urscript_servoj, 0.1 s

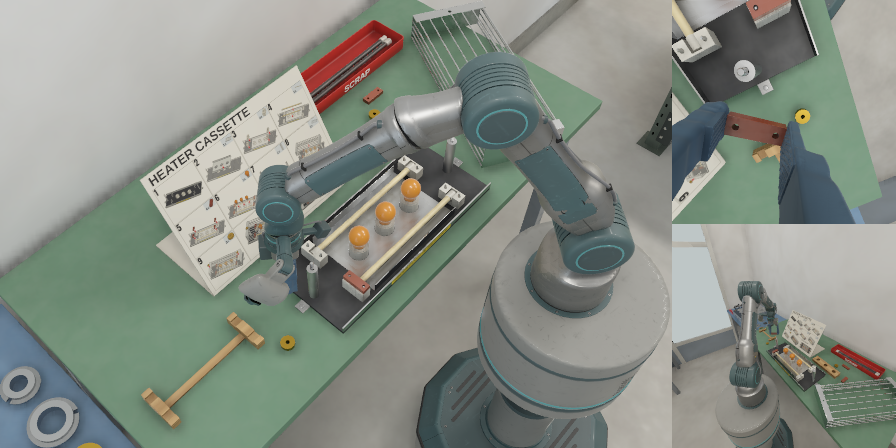R joints -46 28 99 6 52 -6, 399 416 146, -6 7 -100, -75 65 9, 55. Torso joints 173. Base. Camera -171 858 1347, 41 -41 -82, -72 -69 -2
servoj([-0.8067, 0.4905, 1.7235, 0.1102, 0.9160, -0.1133])
rq_move(99)
set_torso([0.173])
set_base([0.000, 0.000, 0.0000])

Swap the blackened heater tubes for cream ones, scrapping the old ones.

servoj([-0.7021, 0.4333, 1.7534, 0.0954, 0.9993, -0.5354])
rq_move(127)
set_base([0.000, 0.000, 0.0001])
